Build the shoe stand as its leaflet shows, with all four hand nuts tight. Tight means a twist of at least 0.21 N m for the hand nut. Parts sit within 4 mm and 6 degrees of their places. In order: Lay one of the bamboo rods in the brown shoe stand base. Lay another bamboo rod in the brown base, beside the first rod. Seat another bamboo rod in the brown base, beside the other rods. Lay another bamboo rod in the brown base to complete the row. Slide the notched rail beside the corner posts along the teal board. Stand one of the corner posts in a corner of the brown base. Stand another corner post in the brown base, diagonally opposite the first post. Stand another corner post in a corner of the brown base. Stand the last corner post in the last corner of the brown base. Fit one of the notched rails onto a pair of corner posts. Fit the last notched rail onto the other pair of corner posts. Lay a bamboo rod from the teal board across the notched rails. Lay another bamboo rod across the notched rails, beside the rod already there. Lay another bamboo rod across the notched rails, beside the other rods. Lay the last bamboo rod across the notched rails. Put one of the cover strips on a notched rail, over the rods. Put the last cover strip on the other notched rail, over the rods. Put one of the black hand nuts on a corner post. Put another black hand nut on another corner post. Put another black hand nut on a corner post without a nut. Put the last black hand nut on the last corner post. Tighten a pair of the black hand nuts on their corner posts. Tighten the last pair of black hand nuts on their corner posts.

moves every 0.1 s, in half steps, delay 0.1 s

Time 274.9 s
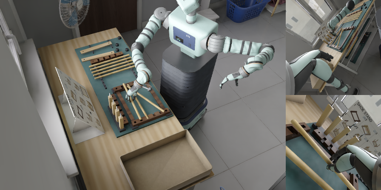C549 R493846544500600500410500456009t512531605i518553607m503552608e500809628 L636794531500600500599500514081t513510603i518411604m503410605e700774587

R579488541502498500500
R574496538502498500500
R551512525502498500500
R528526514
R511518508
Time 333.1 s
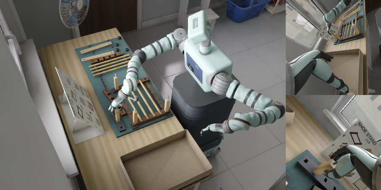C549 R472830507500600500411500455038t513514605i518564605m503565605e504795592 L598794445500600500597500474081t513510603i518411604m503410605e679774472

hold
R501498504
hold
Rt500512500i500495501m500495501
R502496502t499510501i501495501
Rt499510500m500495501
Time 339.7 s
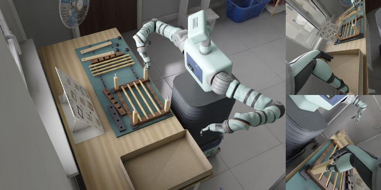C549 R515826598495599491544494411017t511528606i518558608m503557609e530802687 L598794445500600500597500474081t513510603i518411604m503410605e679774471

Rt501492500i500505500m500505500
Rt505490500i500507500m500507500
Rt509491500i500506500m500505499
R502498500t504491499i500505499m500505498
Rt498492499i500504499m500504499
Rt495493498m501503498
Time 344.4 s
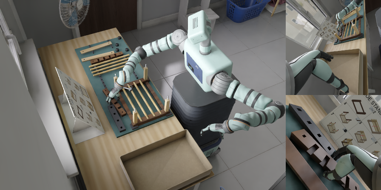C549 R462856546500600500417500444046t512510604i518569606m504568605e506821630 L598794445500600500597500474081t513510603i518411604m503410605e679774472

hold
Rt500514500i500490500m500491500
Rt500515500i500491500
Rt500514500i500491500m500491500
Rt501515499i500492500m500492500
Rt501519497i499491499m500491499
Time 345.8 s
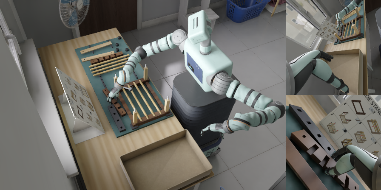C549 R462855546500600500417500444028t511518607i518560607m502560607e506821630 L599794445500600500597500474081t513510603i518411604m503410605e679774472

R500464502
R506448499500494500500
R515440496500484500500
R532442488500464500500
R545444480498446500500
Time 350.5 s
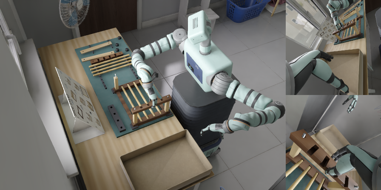C549 R524820515497600501541502409028t510519606i518560607m502560608e502803602 L598794445500600500597500474081t513510603i518411604m503410605e679774472

hold
Rt503485499i500507500m500507500
Rt507483499i500510500m500510500
Rt510482498i500511500
Rt503488497i500505499m500505499
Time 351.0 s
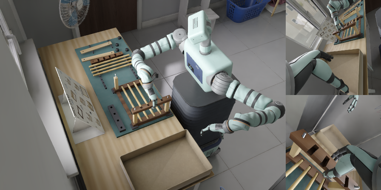C549 R524820515497600501541502409046t514508606i518566607m502567608e502803602 L598794445500600500597500474081t513510603i518411604m503410605e679774472

Rt498501499i500499500m501499499
Rt495507499i500497499m501497498
Rt496509500
Rt498507500
hold
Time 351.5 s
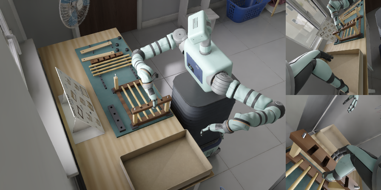C549 R524820515497600501541502409045t513508604i518567606m503566606e502803602 L598794445500600500597500474081t513510603i518411604m503410605e679774472

Rt500503500
hold
hold
R502484502e501496494
R502468502e499486492
R502462502
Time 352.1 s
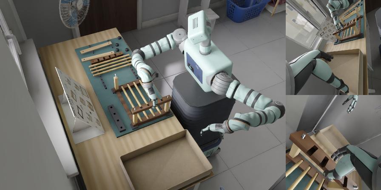C549 R524818515497600501541502409042t513512604i518567605m503566605e502803601 L598794445500600500597500474081t513510603i518411604m503410605e679774472

R502464502
R499476504
hold
hold
hold
B500497500
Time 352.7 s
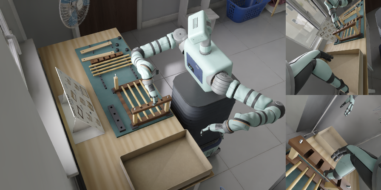C549 R524813516497600501541502409042t513512604i518567605m503566605e501798600 L598794445500600500597500474081t513510603i518411604m503410605e679774472

B500488500
B500475500
B500462501
B499452501
B499445501
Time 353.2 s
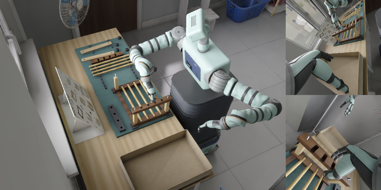C549 R520813524497600502541503409042t513512604i518567605m503566605e497798610 L595795453499600501597501474081t513510603i518411604m503410605e675774481

B500440501
B500438501
B499441501
B499446501
B500453501
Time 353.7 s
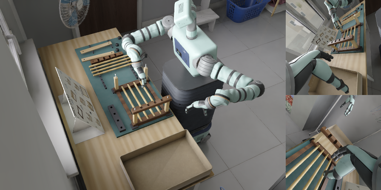C549 R505813556497600501541502409042t513512604i518567605m503566605e481798643 L580794486500600500597500475081t513510603i518411604m503410605e660774515

B500464501
R503498496 B500477500
B500489500
hold
hold
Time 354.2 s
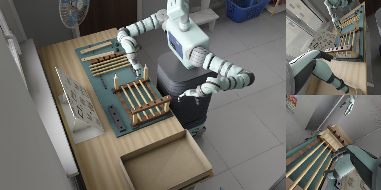C549 R499813569497600501542502409042t513512604i518567605m503566605e476798653 L574794499500600500597500475081t513510603i518411604m503410605e655774526

hold
hold
hold
R486504526
R471514547498500500500
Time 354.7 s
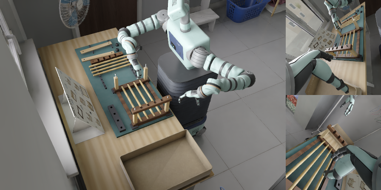C549 R500813568497600501542502409042t513512604i518567605m503566605e476798653 L574794498500600500597500475081t513510603i518411604m503410605e655774525

R459520567
R449524580498498498500
R446526584499498496500e499534583
R446528584498500498500e505534581
R446526584498500498500e509528582
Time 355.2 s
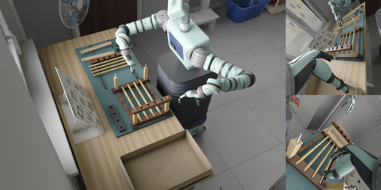C549 R486820588499600498542499409042t513512604i518567605m503566605e474807677 L574794498500600500597500475081t513510603i518411604m503410605e655774525

R446526584498500498500
R446528584498500498500
R444528585498498498500
R444526585498498498500
R446526584e522512560
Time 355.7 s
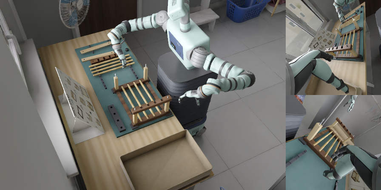C549 R473827608501600496542496410042t513512604i518567605m503566605e478811695 L575794498500600500597501475081t513510603i518411604m503410605e655774525

R446526584498500498500e523512552
R444528583e524508548
R444528583498500500500
R446528584498500498500
R446528584498500498500
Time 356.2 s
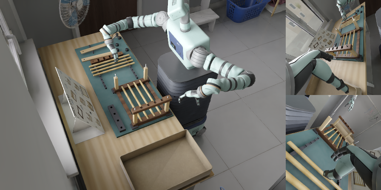C549 R458835630502600493543493410042t513512604i518567605m503566605e484814710 L574794498500600500597501475081t513510603i518411604m503410605e655774525

R446526584
R447526582498498500500
R452528574
R466532554500500500500
R482532532
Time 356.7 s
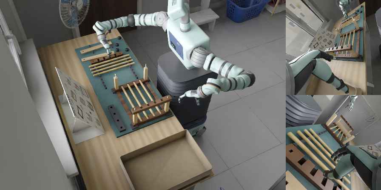C549 R442844654504599490543489410042t513512604i518567605m503566605e488813716 L574794498500600500597500475081t513510603i518411604m503410605e655774525

R492520513
hold
R502498500500500500500
hold
hold
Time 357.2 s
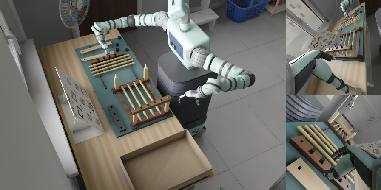C549 R440848656505599490543489410042t513512604i518567605m503566605e488814716 L574794498500600500597500475081t513510603i518411604m503410605e655774525

R502512498
R505526497502500500500
R504530499
R502524500
R502514500
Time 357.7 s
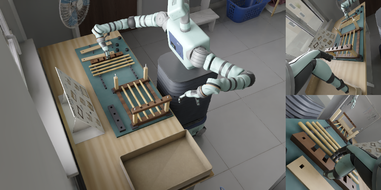C549 R441854656505600491543490410042t513512604i518567605m503566605e489817715 L574794498500600500597500475081t513510603i518411604m503410605e655774525

hold
hold
hold
Rt500512500i500491500m500491500
Rt500514500
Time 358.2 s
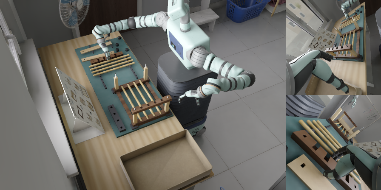C549 R441855656505600491543490410041t513512604i518567605m503566605e489818714 L574794498500600500597500475081t513510603i518411604m503410605e655774525

Ri500491500m500491500
Rt500512500i500491500m501491500
Rt500519497i501491499m501490499
Rt500522496i501490499
Rt499522495
Rt499522495
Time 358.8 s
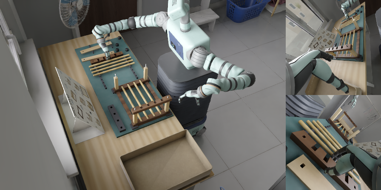C549 R441855656504600491543490410029t512519606i519561607m504561608e489818714 L575794498500600500597500475081t513510603i518411604m503410605e655774525

R502500502t498523495
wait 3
R502484500
R502468498
R507452493
R517444482
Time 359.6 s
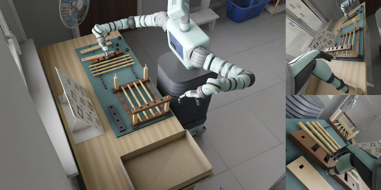C549 R441852655505600492543490410029t510520607i519561607m504562608e488816715 L574794498500600500597500475081t513510603i518411604m503410605e655774525

R534444458e494492497
R547448438
R550450428498502500500
R553450424
R555450425
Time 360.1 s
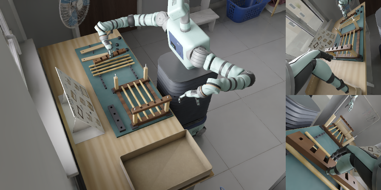C549 R450838643504600492542491410029t509520606i519561607m504562608e487813715 L574794498500600500597500475081t513510603i518411604m503410605e655774525

R554450427498502500500
R554450427
R554450427
R553450424498502500500e475492448
R553450424e474492442
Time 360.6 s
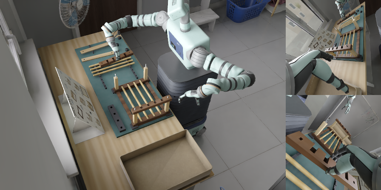C549 R466824620503600491541491409029t509520606i519561607m504562608e479809703 L574794498500600500597500475081t513510603i518411604m503410605e655774525

R554450427e474484438
R554450427498502500500
R554450427
R554450429498502500500
R552452428
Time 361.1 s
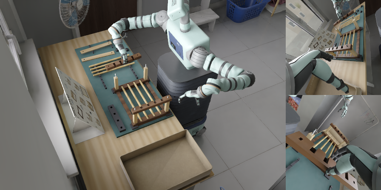C549 R479813601503600491540491409028t509520606i519561607m504562608e474804690 L574794498500600500597500475081t513510603i518411604m503410605e655774525

R547458434
R535486452498502500500
R520512474e506520473
R509512491
R504502501
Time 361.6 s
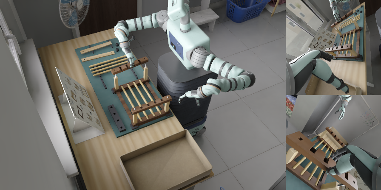C549 R489807586503600491539491408028t509520606i519561607m504562608e472800675 L575794498500600500597500475081t513510603i518411604m503410605e655774525

hold
hold
R502498502498502500500
R502500502498506500500
R501502504500508500500
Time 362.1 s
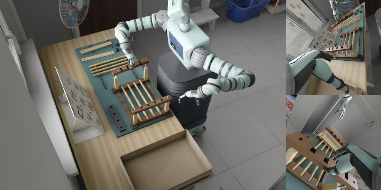C549 R490808586503599490537489408028t509520606i519561607m504562608e473801675 L575794498500600500597500475081t513510603i518411604m503410605e655774525

R503502505500508500500
R503500505500506500500
R504500503500506500500
hold
hold
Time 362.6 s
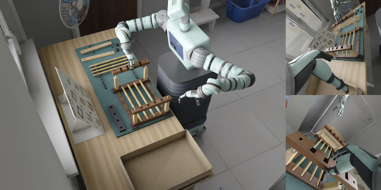C549 R490809586503599490532490406028t509520606i519561607m504562608e473802676 L575794498500600500597500475081t513510603i518411604m503410605e655774525

hold
R501500504
R501502504500502500500
R501502504
R501502504
R501502504
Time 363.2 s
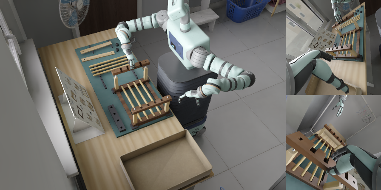C549 R490810586503599490530490405028t509520606i519561607m504562608e473802676 L575794498500600500597500475081t513510603i518411604m503410605e655774525

R502502502
hold
hold
hold
R501508504
